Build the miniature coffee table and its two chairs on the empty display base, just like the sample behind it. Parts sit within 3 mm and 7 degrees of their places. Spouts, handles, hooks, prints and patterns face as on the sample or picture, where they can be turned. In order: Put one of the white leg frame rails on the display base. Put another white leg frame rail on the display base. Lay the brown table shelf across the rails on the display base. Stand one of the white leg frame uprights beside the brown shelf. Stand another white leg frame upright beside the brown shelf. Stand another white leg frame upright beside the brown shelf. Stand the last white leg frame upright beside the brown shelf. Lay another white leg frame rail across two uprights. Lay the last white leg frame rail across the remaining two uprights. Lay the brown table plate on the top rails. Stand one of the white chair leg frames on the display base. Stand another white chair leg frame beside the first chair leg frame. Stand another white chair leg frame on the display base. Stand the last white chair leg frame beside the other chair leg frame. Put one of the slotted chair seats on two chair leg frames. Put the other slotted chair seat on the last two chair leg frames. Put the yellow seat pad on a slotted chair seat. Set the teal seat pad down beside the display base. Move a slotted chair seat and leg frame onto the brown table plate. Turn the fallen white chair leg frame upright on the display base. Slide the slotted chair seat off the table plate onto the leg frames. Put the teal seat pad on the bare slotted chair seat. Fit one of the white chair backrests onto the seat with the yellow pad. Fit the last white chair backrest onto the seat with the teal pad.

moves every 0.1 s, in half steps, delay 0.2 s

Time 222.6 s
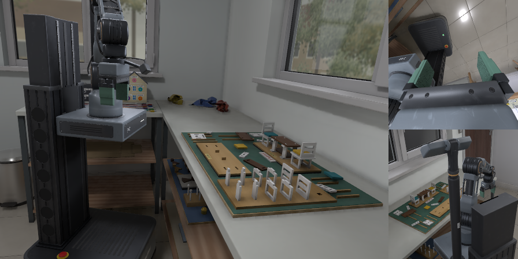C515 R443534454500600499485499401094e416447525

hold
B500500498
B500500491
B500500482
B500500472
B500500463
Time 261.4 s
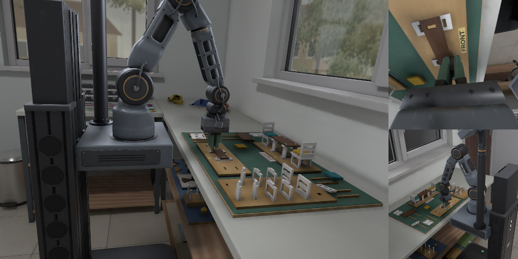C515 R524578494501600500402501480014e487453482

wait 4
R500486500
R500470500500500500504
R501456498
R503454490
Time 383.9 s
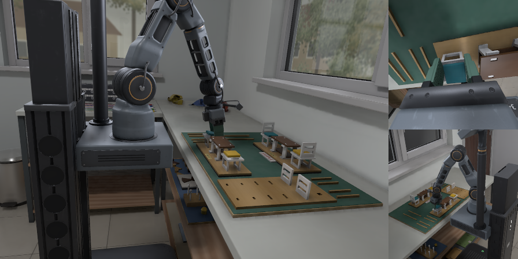C515 R529573517520598504521500402044e482453490

R492524498491500536500
R492524498492500534500
R490526497492500534500
R489530499490500538500
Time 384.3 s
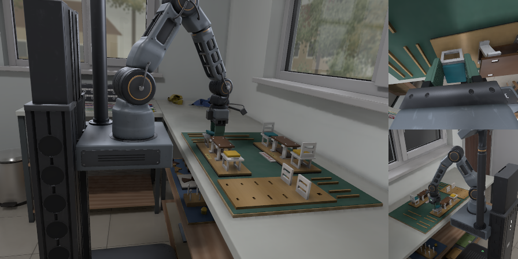C515 R529574516498600499521499402044e487456492

R488534498489500535500
R490538497493502524500
R489542496
R489548496
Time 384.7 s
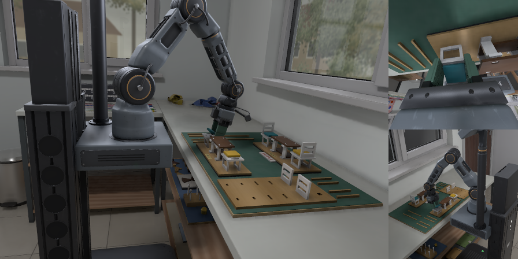C515 R529574516475597494521500402044e495460494

R487552495496500502500
R503502502500500500500
hold
hold
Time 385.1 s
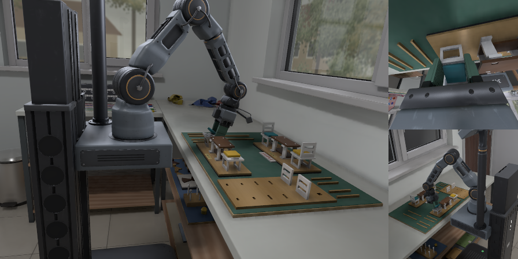C515 R529574516472596494521500402044e496461494

hold
hold
R498506499
R491520495497500501500
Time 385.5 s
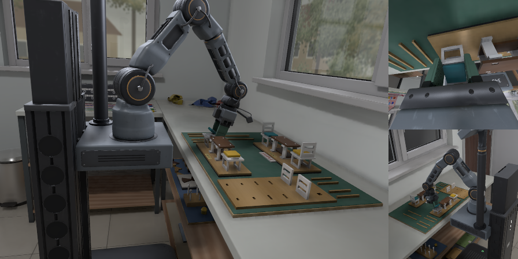C515 R530574517472596494521500402044e496461494

R483534493495500504500
R482536492
hold
hold
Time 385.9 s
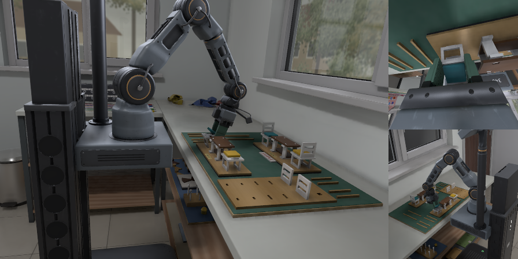C515 R528574517470595493520500402044e496462495

hold
hold
R503530495500500484500
R511526497505500471500
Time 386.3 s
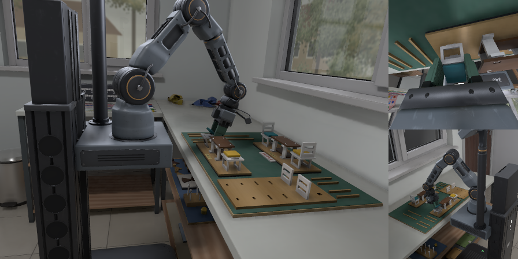C515 R528574517470595493520500402044e496462495

R515520497505500466500
R514516496504500468500
R510520494503498479500
R504524493
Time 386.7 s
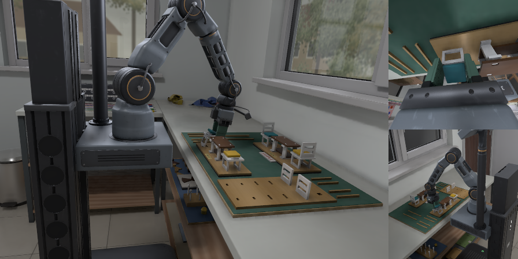C515 R531574517488599498520500402044e492459493

R500528493
R498534492
hold
hold
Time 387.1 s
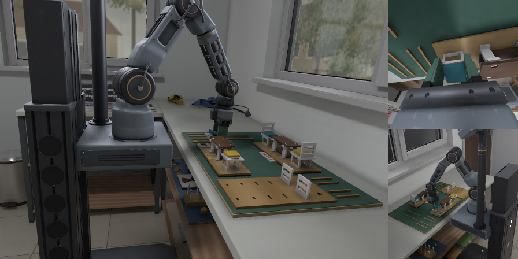C515 R532574517494600499521501402044e490457492

R498524492
R497516494
R497514494
hold
hold
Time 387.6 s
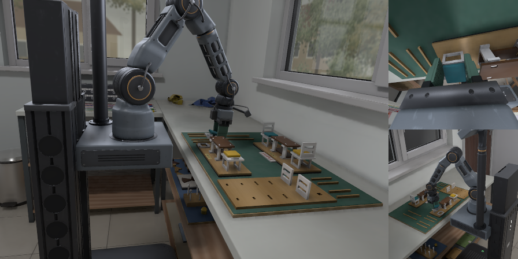C515 R532574517495600499521501402044e490457492

R498514492497502501500
R498516492
R498520492
R497524494
R497528494
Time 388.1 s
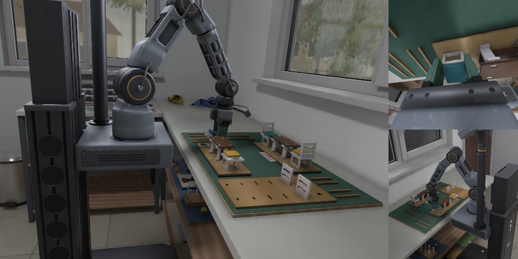C515 R532574517495600500520501402044e490457492

R498534492
hold
hold
R497524494
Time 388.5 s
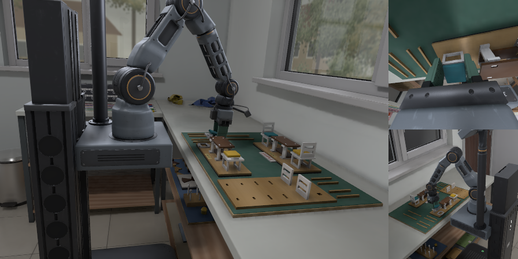C515 R532574517494600499520501402044e490457492

R497516494
R497514494
hold
hold
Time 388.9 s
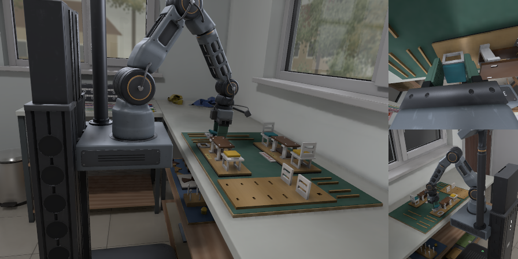C515 R532574517495600499520500402044e490457492

R495514493
R495516493
R495520493
R495524493
R495528493
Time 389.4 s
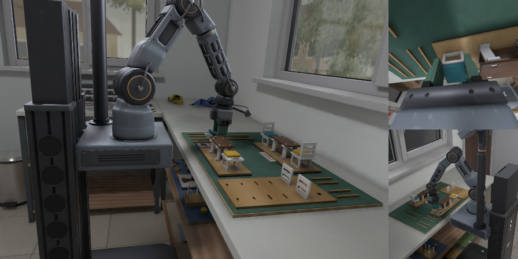C515 R532574517495600500520501402044e490457492

R493534492
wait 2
R495524493
R495516493
R495514493
